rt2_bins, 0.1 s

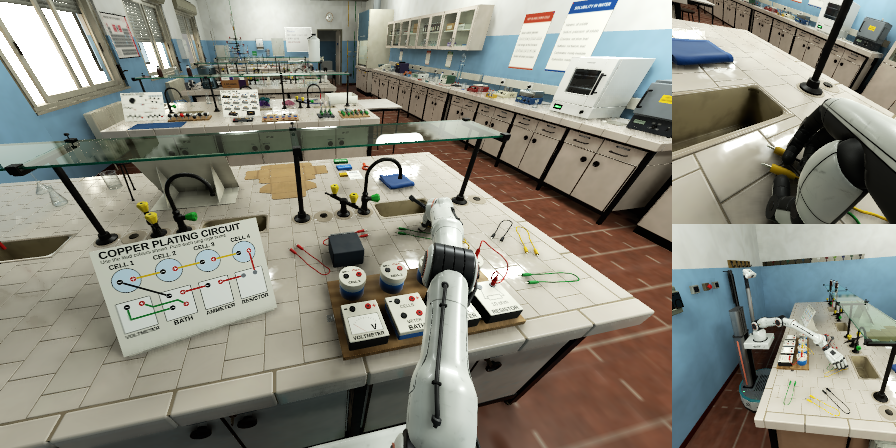R 887 -452 901, 36 7 -93, 53 -83 15, 6, tips 24 47 154, 25 86 157, 9 61 105, -14 57 94, -30 55 84. Base. Camera 29 138 1599, 80 -15 -59, -18 -98 0

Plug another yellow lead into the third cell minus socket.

0 128 128 128 128 128 128 245 128 128 128 128 127 128 128 128 128 128 128 128 128 128 128 128 128 128
